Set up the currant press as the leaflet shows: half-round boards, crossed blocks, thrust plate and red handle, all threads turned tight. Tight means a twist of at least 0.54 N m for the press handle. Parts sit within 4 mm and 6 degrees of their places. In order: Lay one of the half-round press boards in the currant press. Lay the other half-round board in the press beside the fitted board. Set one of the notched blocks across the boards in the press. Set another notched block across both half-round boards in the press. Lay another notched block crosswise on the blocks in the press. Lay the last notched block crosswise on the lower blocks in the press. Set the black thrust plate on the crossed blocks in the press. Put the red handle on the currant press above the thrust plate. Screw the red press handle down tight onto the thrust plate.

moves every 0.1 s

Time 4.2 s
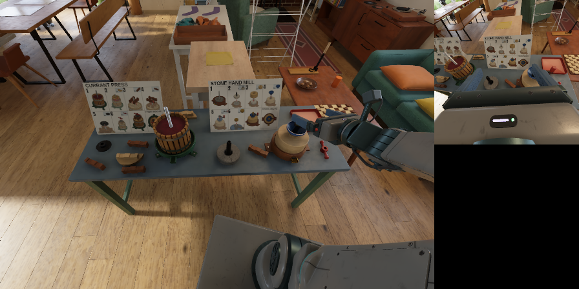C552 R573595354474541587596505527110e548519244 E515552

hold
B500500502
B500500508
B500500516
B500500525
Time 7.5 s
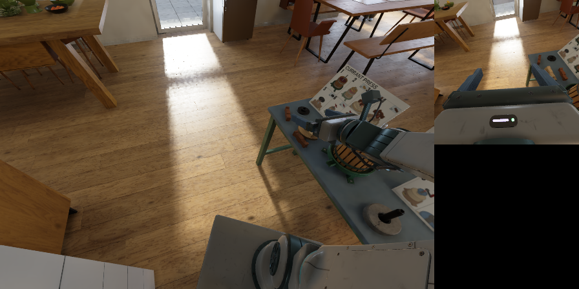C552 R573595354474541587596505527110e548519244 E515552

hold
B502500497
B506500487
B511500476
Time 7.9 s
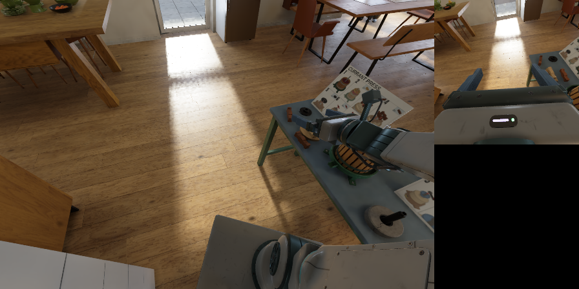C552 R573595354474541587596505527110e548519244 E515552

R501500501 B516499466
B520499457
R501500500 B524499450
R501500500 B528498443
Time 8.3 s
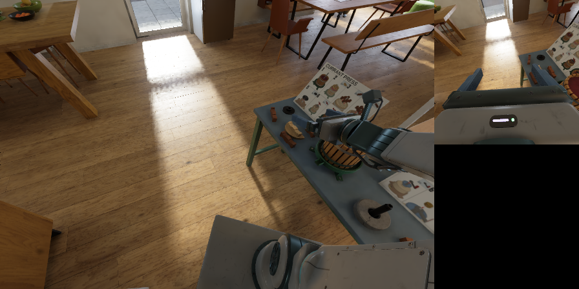C552 R573595354474541587596505527110e548519244 E515552

B532498435
B535498430
B537498427
R501500500 B538497422
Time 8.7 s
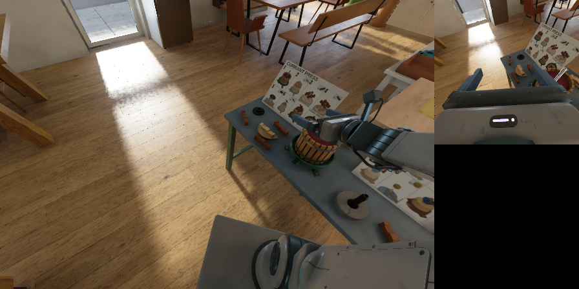C552 R574595353474541587596505527110e548519244 E515552

B539497420
B539497420
B539497422
B538497422
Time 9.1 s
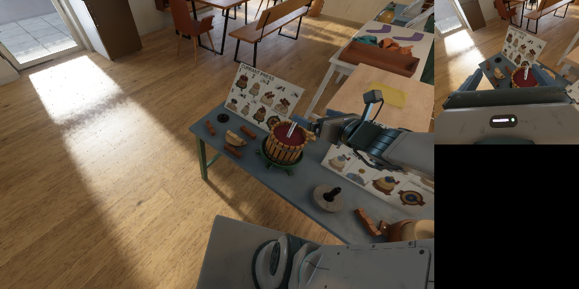C552 R574595353474541587596505527110e548519244 E515552

B537497426
B535497431
B532498437
B528498444
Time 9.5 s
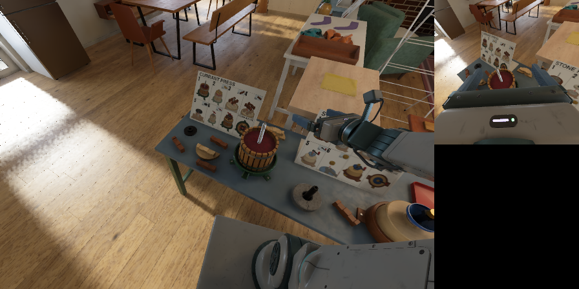C552 R574595353474541587596505527110e548519244 E515552

B524498451
B520498459
R499500500 B516499468
B512499478
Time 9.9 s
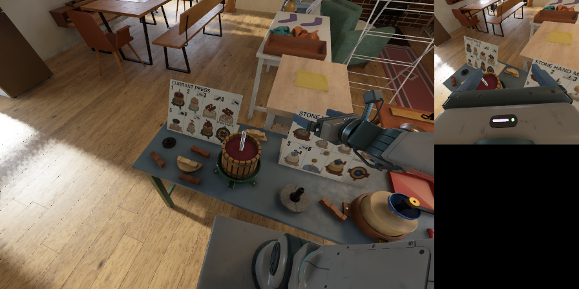C552 R574595354474541587596505527110e548519244 E515552

B507499487
R499500499
hold
hold
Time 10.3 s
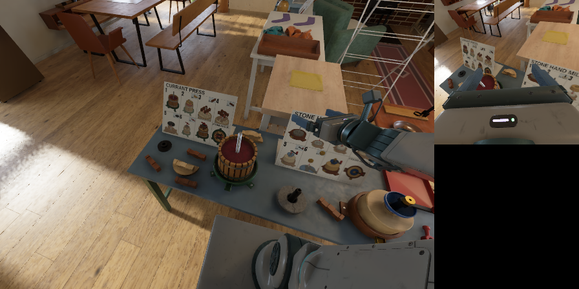C552 R573595354474541587596505527110e548519244 E515552

hold
B500500500 E499500
E486503
E459508
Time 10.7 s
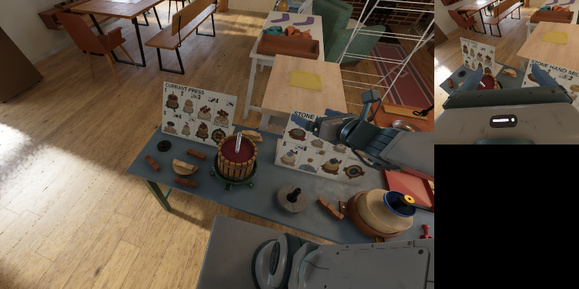C552 R572595354473541587596505528110e548519244 E514552

E431513
E416516
E424514
E451509
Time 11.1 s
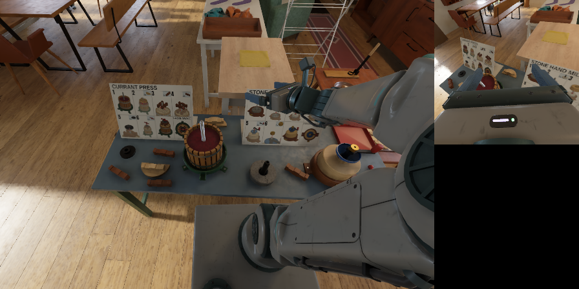C556 R531594370448541575583505556110e542518258 E496556

hold
hold
hold
hold
hold
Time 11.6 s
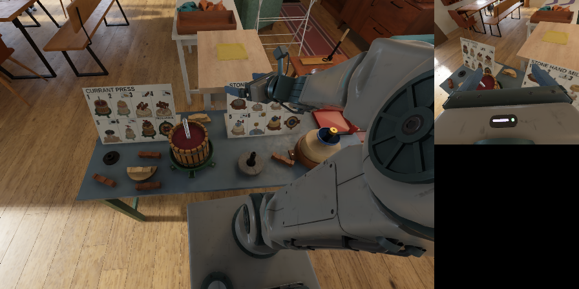C557 R520593372442541570578505562110e539518261 E492557

hold
R494505507498498498460
R487511515496495496460
R479517523492494493460
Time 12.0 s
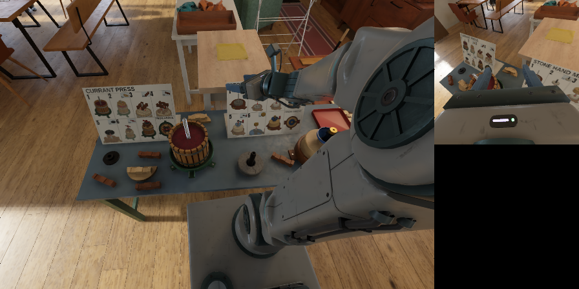C557 R516597376440547565575504566070e539518266 E492557

R475519527490494491482
R472521526489493489500
R472523525489493488500
R472525523489494488500
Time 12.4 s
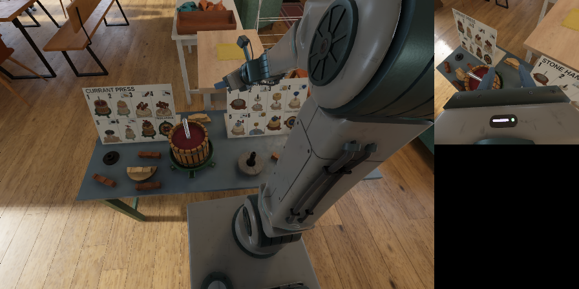C557 R503606387444566550569503573052e536518283 E492557

R471528520490493489500
R471532518491492489500
R472536517491491488500
R473538516492490488500
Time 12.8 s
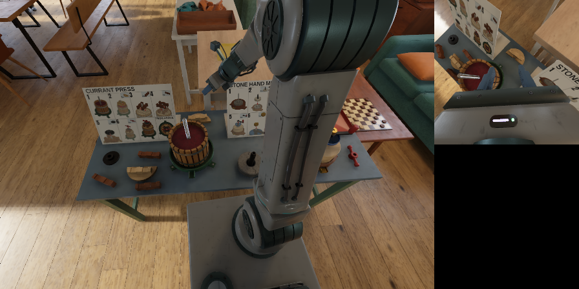C557 R491621395452582533559503581052e529522302 E492557

R474540516493490489500
R476541515494489489500
R478542515495488490500
R481544516495487490500
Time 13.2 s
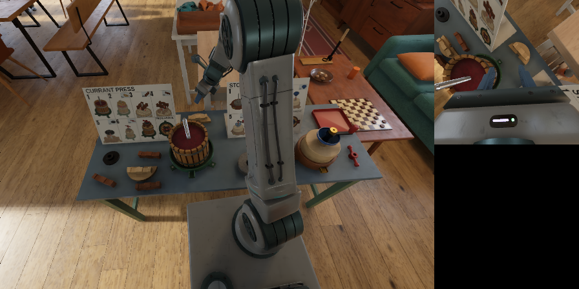C557 R481639402462591517544502590052e518532320 E492557

R484545518496486491500
R488545520498486492500
R491544521498485493500
R495543523499484493500
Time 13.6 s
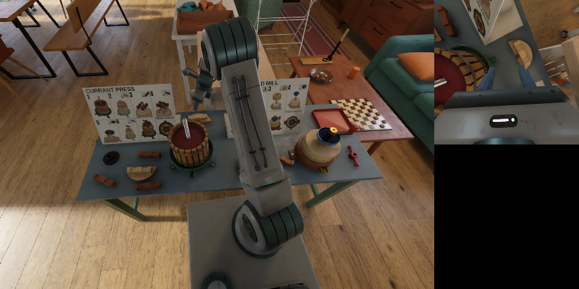C557 R475659410471595506523502597052e508548337 E492557

R499544525500484494500
R502543526500484495500
R504542527500484496500
R505539526500484497500
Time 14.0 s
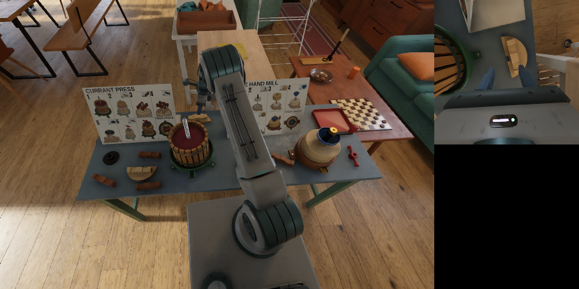C557 R476678422477597499499501600052e505568351 E492557

R506535523501486498500
R505527518501489499500
R504519512501492499500
R502510506
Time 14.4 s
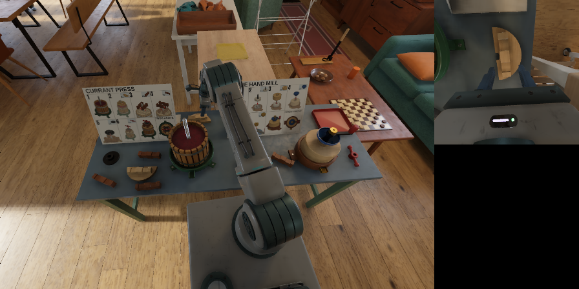C557 R478688429480598496483501599052e506583358 E492557

hold
hold
R500500499500500500500
R500501499
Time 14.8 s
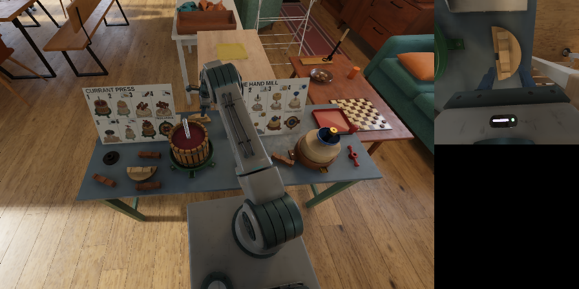C557 R478689429480598496483500599052e506584359 E492557

R501508498
R501515497499500501500
R500519498
R499519499
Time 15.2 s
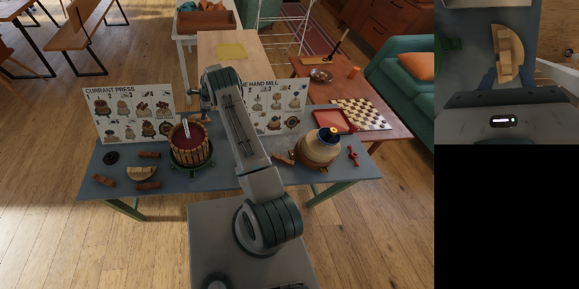C557 R478695428479598495483501599052e506588360 E492557

R499516499
R500511499
R500506500
R500503500500500500460
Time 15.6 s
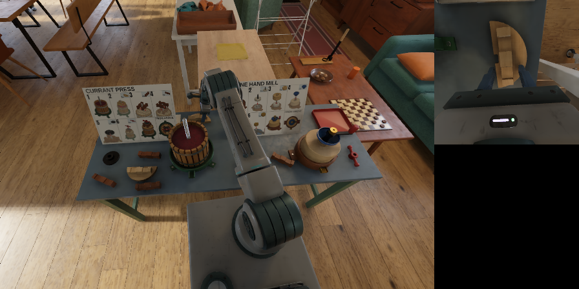C557 R478699428479598495483501599052e506591361 E492557

R500501500500500500460
R500499500500500500460
R500498500500500500477
R500496500
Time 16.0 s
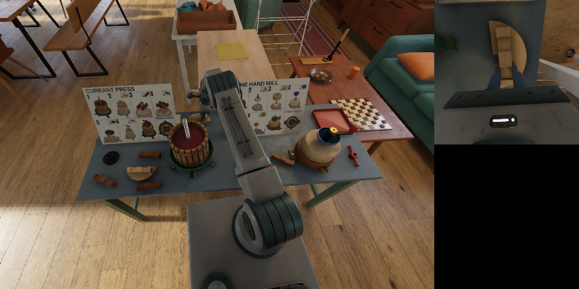C557 R478699428479598495483501599023e506591361 E492557

R500488498
R499478496
R498465491
R497456485500500499500
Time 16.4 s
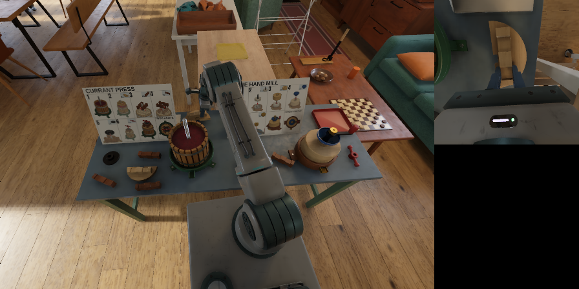C557 R477688425479598496483501599023e506583358 E492557

R496453481
R496454479
R496455477
R496456476
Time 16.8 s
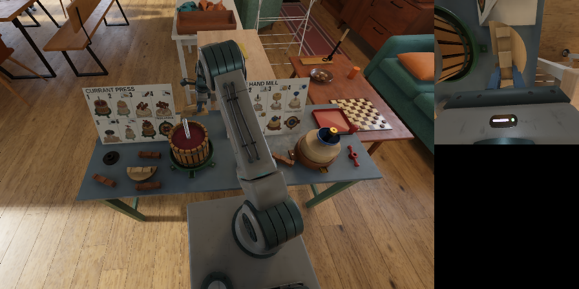C557 R476668415480598496483500599023e505564348 E492557

R496457474
R497458472500500500500
R499461469500501500500
R500465465500501501500
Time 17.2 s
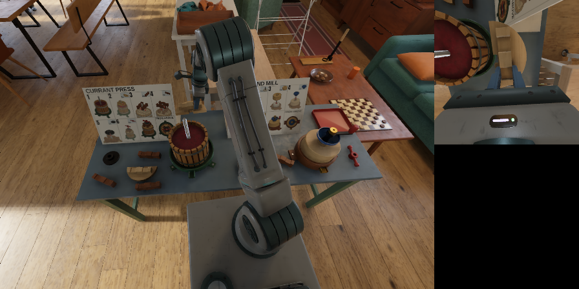C557 R475651403480598497484500599023e506547336 E492557

R501473460499501502500
R501481456499502502500
R499492456500503501500
R497500459500503499500
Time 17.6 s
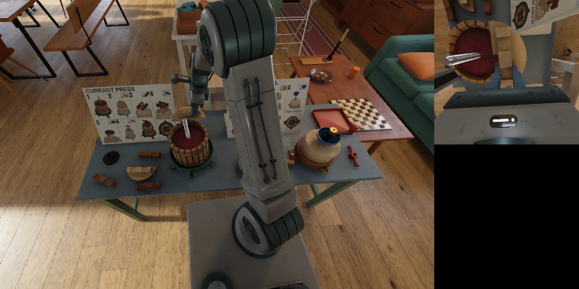C557 R475645384478597498487500599023e510535321 E492557

R497505469499503499500
R498507480499502499500
R500505490
hold
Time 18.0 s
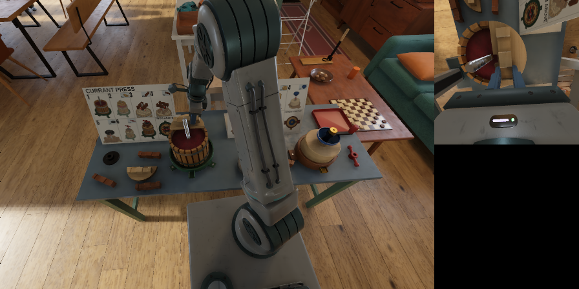C557 R475647376479598497490500599023e510532316 E492557

hold
hold
R500503494
R501505489
R501506489501501501500
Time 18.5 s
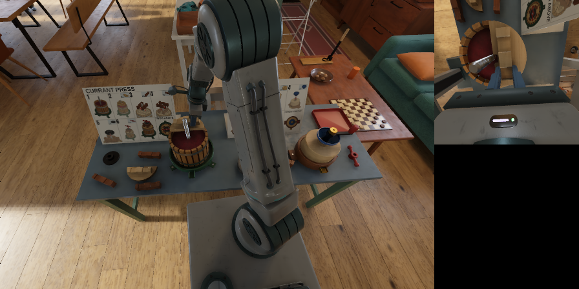C557 R475648374479598497490501599023e510531315 E492557

R501505493
R500506496500500500500
R500506499
R500509500
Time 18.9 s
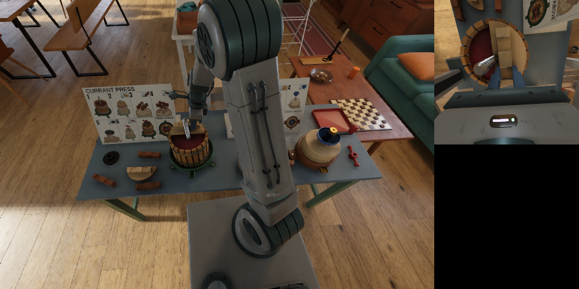C557 R475651372479598498490500600023e510531315 E492557

R500512500
R500512500
R500510500
R501507500
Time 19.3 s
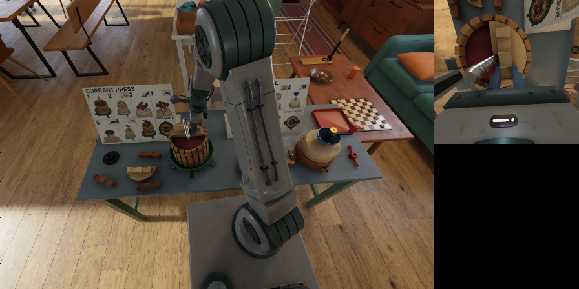C557 R475656372479598498490500600023e509534319 E492557

R501505500
hold
hold
R500501500500500500510
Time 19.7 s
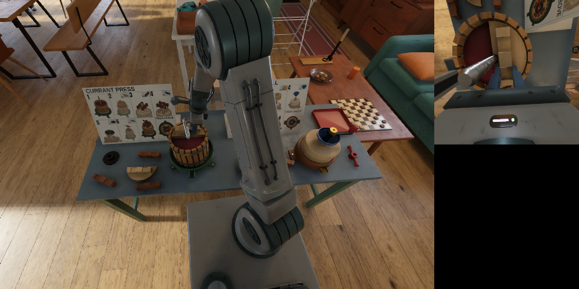C557 R475657372479598498490500600023e509534319 E492557

R500500500
hold
R500498500
R501494500
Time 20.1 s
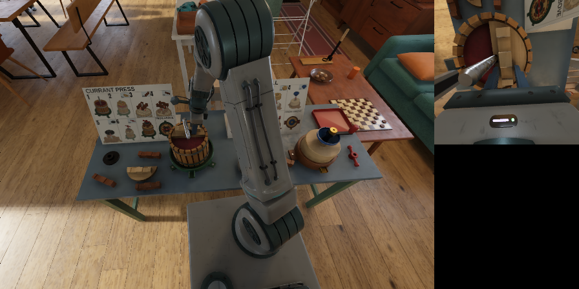C557 R475657372479598498490500600033e509534319 E492557

R501489500
R502482500
R501477502
R494479513500501500500
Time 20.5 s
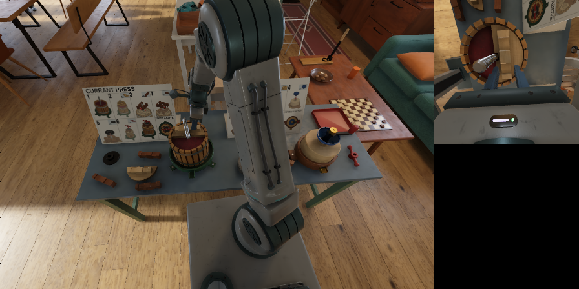C557 R475649373479598498490500600033e510531315 E492557

R485486523500503500500
R471491525500503498500
R460493519500502496500
R453497504500502495500
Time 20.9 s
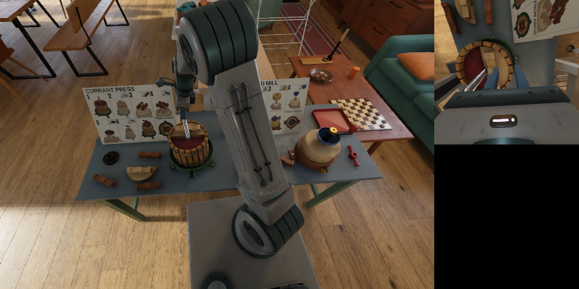C557 R461645382483598499494500600033e503535318 E492557

R451502491500502495518
R453506481501501496500
R456511475501500497500
R460516470500500500500
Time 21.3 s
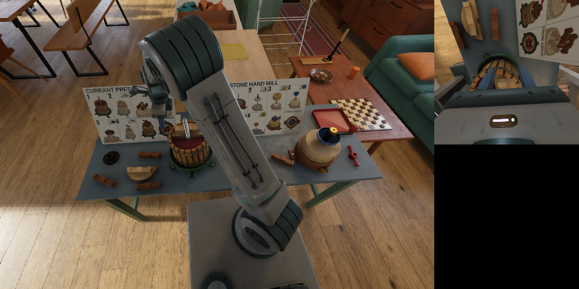C557 R442648372488599499496500600051e491540314 E492557

R463519468500500502500
R468523466500499505500
R472527464500499508500
R476531464500500510500
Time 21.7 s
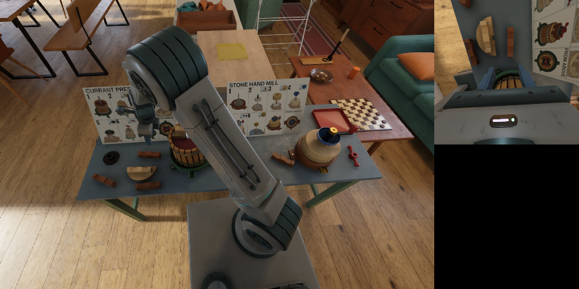C557 R428659357480598499495500600051e485542311 E492557

R479534465499499511500
R482538468499499511500
R484540472500500511500
R487540477500500510500
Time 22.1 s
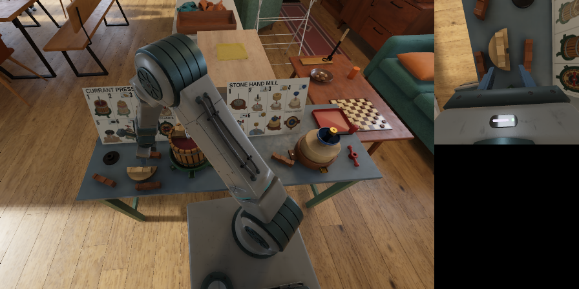C557 R421676343465594498494500600051e484547318 E492557

R489538483499499508500
R491531491
R494522496500500502500
R497511498
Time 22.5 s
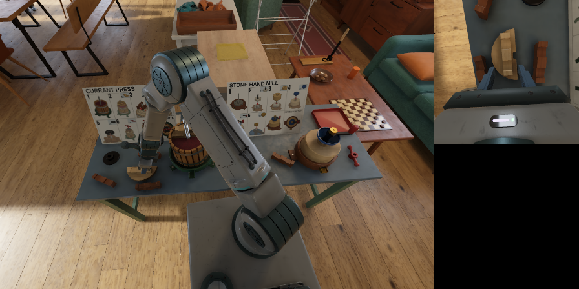C557 R417688339460592497494500600051e484558331 E492557

R499503500
R500500501
hold
R500501500
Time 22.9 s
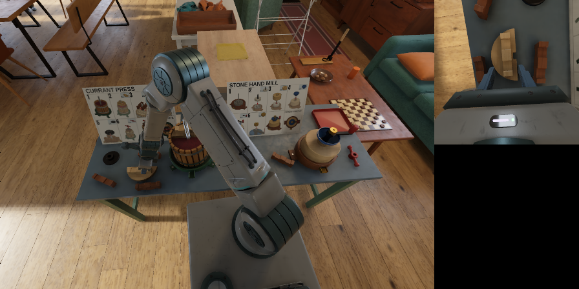C557 R417688340460591497494500600051e484559331 E492557

R497507501
R495514501
R495519501
R495519500
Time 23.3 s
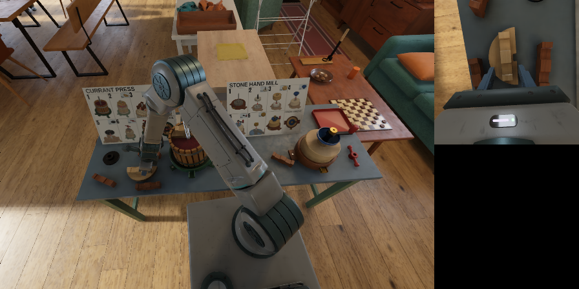C557 R415695340460591497494500600051e482563334 E492557

R497515500
R498511500
R499506500
R500503500500500500460
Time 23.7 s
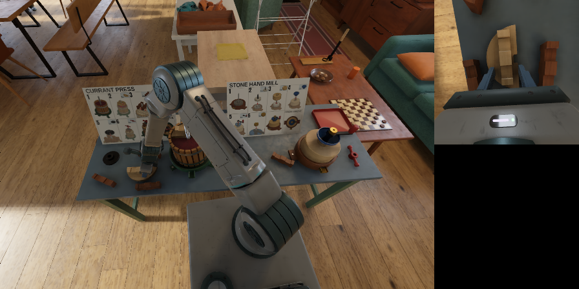C557 R414699340460591497494500600051e480568336 E492557

R501500500500500500460
R501499500500500500460
R500499500500500500490
R500497500500500500490
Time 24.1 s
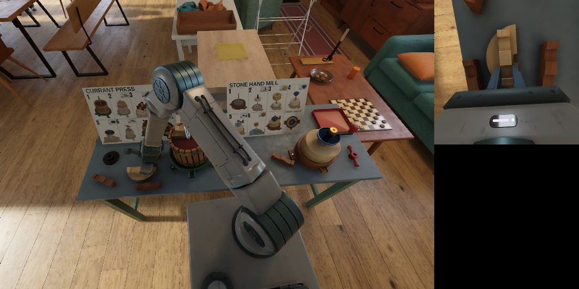C557 R414699340460592497494500600023e480568336 E492557

R501488500500500500490
R502476499500501500500
R504463500500503500500
R508454500500505500500
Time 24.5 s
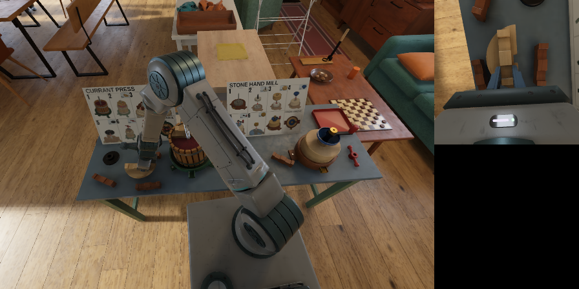C557 R416687340460592499497500600024e482560330 E492557

R511450500500507499500
R513450500500507499500
R515451499500507499500e516463463
R518453500499507498500
